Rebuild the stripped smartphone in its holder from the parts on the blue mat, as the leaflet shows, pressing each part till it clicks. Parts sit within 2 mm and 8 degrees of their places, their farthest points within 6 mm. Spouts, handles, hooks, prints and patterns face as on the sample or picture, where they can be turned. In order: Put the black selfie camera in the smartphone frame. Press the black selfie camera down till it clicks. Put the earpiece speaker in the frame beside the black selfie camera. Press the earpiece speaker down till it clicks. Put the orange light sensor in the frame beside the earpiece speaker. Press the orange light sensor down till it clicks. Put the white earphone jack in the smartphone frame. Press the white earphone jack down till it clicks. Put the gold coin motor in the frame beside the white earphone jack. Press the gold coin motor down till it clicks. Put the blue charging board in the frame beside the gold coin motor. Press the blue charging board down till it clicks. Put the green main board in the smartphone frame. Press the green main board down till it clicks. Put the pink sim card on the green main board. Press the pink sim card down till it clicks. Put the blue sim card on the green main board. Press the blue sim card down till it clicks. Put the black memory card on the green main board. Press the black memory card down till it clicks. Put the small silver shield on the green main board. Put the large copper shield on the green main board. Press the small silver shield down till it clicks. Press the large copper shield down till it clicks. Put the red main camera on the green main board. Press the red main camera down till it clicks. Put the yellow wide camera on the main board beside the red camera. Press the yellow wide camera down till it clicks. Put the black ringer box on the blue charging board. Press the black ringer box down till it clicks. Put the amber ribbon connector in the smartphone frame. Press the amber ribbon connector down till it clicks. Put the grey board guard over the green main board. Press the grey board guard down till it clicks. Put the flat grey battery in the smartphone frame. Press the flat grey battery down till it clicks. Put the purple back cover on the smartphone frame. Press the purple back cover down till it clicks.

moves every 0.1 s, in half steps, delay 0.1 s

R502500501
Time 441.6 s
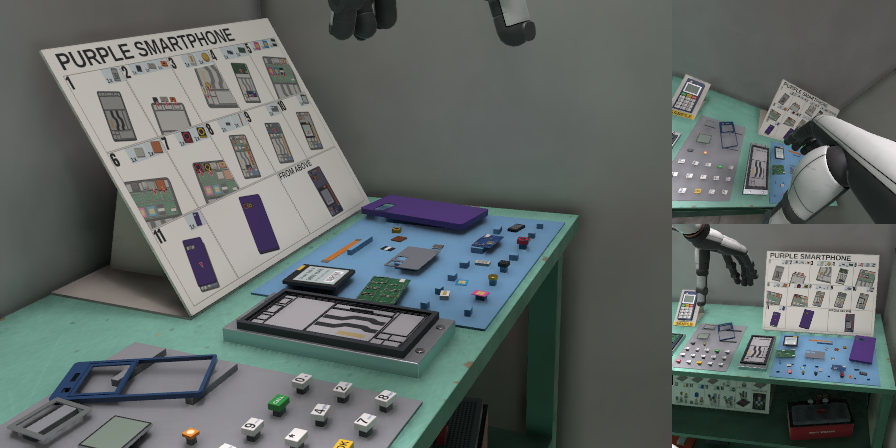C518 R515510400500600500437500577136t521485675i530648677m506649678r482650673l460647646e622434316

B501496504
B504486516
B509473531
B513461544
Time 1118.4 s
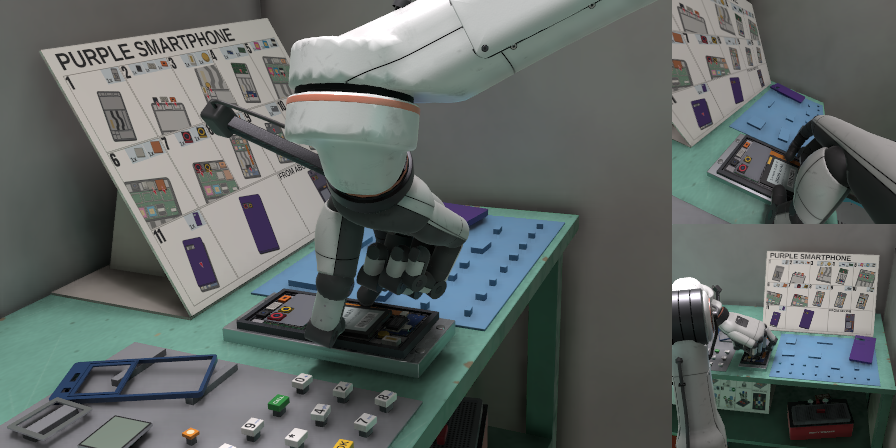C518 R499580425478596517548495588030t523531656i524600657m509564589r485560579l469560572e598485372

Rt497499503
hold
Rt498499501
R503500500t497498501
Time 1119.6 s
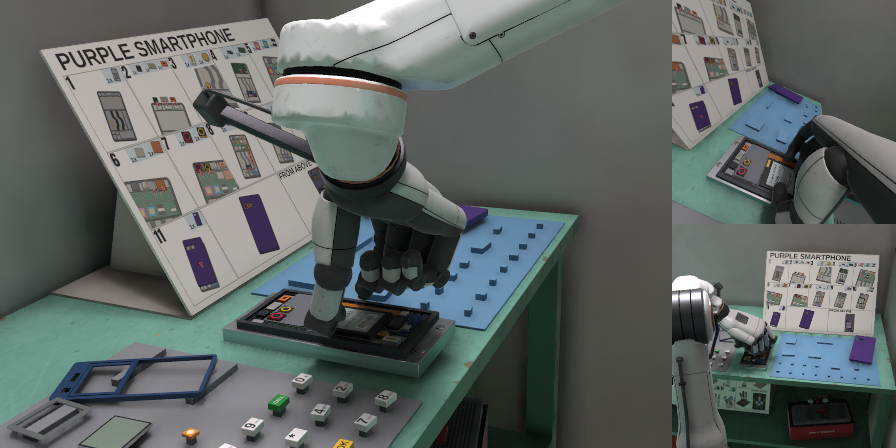C518 R499578425480597516550496587023t524535655i524597656m509562605r486557594l469555584e597486372

R501496501496504498500t500505500i500495500
R503498500497504497500i500495500
R501498499497506497500t501504500
R500496497497506497500t501503500i501495500
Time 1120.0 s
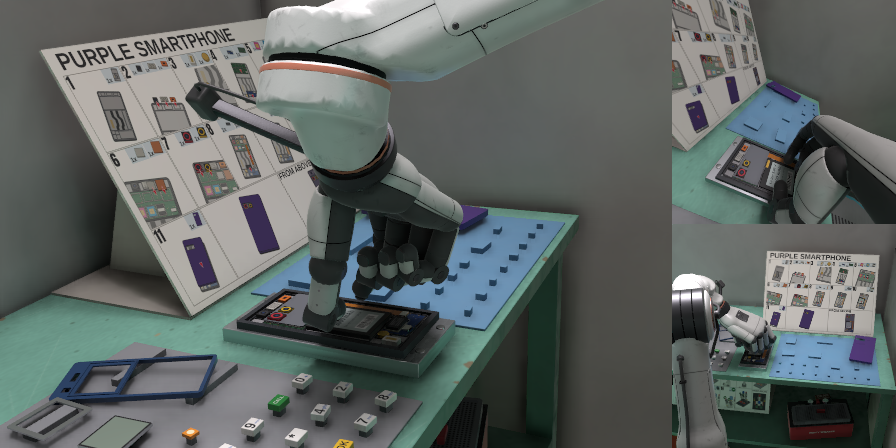C518 R499577425483598514552497585016t524539655i524591656m509562605r486557594l470556584e595486373

R501496499497504497500t500503500i500495500
R501498499t500503500i501495500
R501498499499502499500t500504500i501495500
Rt500504500i501495500
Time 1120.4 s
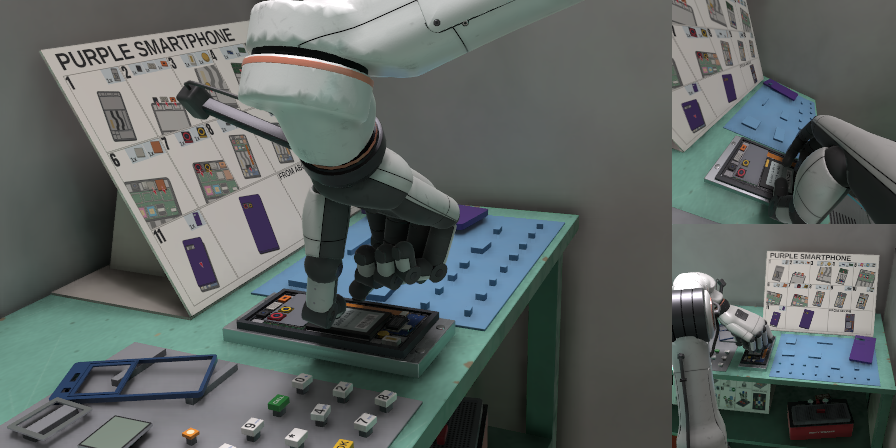C518 R499577425485598513555498583009t524543655i525585657m509562605r486557594l470556584e593487373

Rt500504500i500495500
Rt500504500i500495500
Rt500504500i500495500
Rt500504500i501495500
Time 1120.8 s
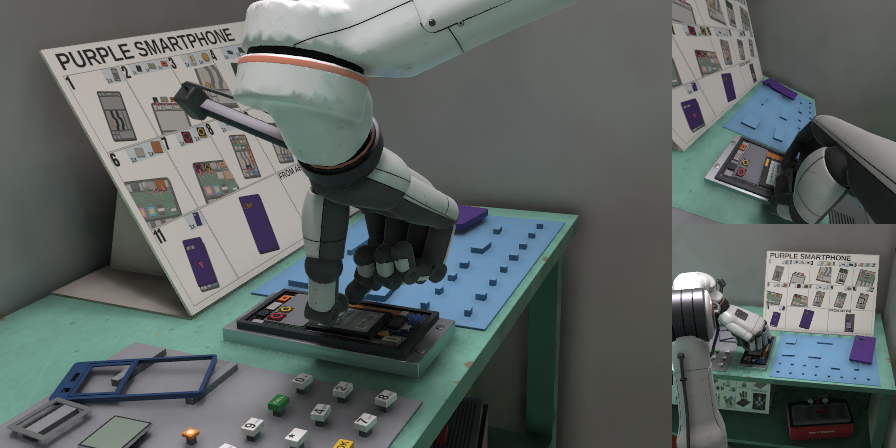C518 R499577424486598512556498583002t524547655i526580657m509562605r486557594l470556584e593487373

Rt500505500i501495500
Rt500505500
Rt500505500
Rt500505500
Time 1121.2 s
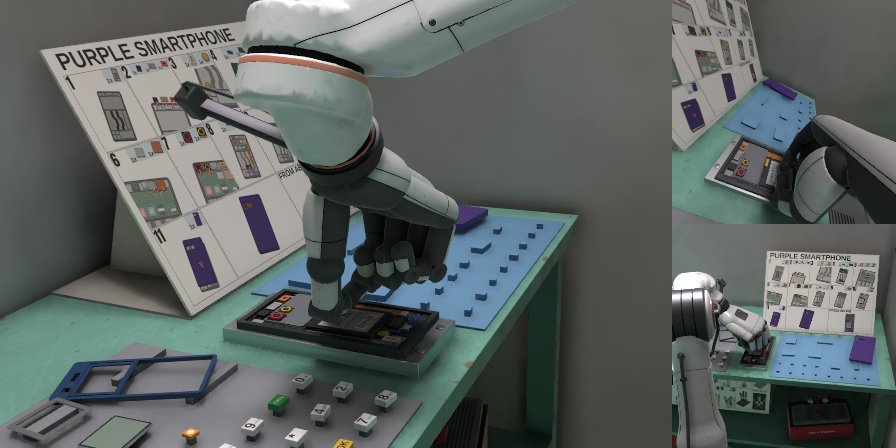C518 R499577425486598512556498583000t524553655i527574657m509562605r486557594l470556584e593487373

R501504501t500505500
R501510501t500501499i500499499
R503510500t500502498i500497498m500500498r499500498l500500498
R503508500m500500495r499500496l500500497
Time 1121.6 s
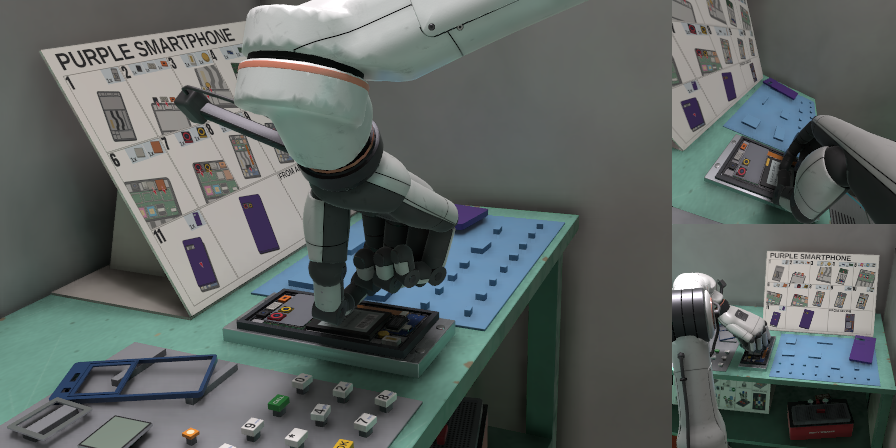C518 R499578425486598512556498583000t524557655i527575658m509562605r486557594l470556584e592488373

R503508500r500500496l500500496
R501510501m500500495r500500496l501501497
R501512501m500500496r500501497l501501497
R503516500t501505498i501495497r500501497
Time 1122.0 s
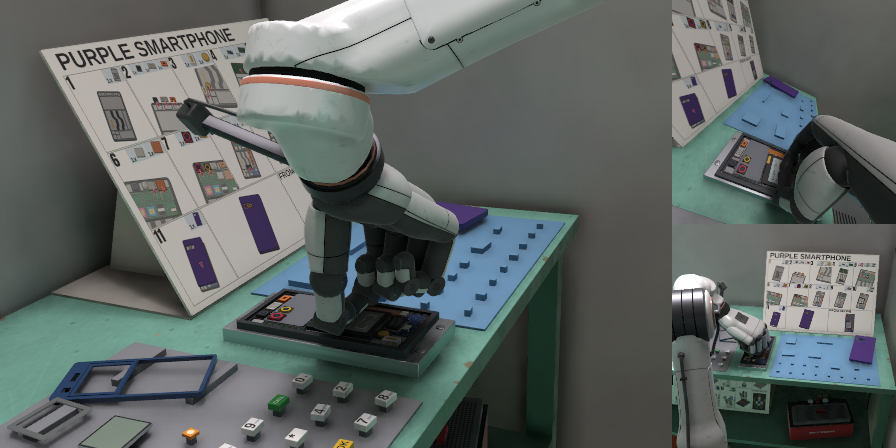C518 R499580425486598513556498583000t524556654i527574657m509562600r486557590l470556580e592488373

R503526500t502513494i502487493
R504536502t503520490i504481488m500500497r500501497l500501497
R503536503499500499500t503520491i502481489m500500496r500501496l500501497
Ri498484491m500500496l500501497
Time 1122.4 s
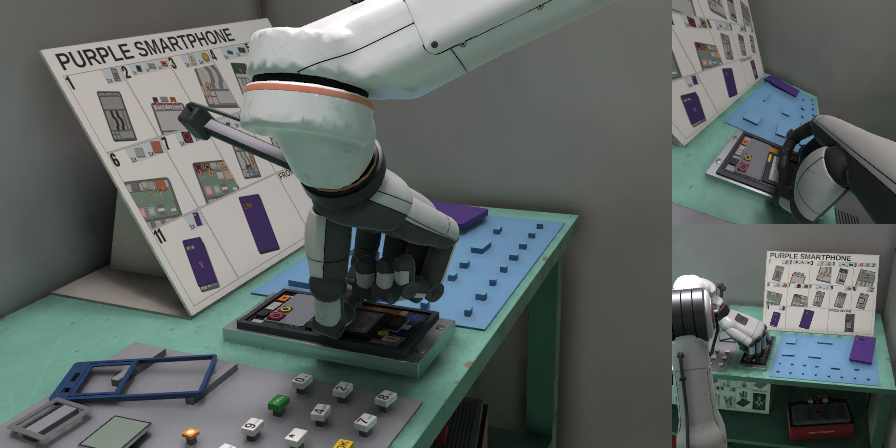C518 R499581424484598512555499583000t524558651i531571654m509562596r486558586l470557577e592488373

Ri502482490m500500496r499501496l500501497
Rm500501496l500501497
R507532502r499501497
R507524502m500502498r500502498
